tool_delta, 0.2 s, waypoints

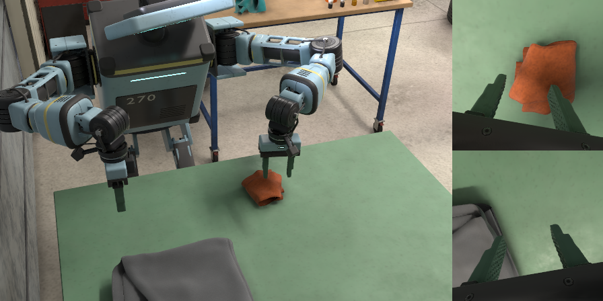R -264 927 1075, 2 100 -9, -24 9 97, 61. L 145 1020 1295, -2 100 -1, -100 -2 -9, 58. Base. Camera 1091, 0 59 81, 100 0 0

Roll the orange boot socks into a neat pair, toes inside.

R500500500 L500502500502500500500 B500500500
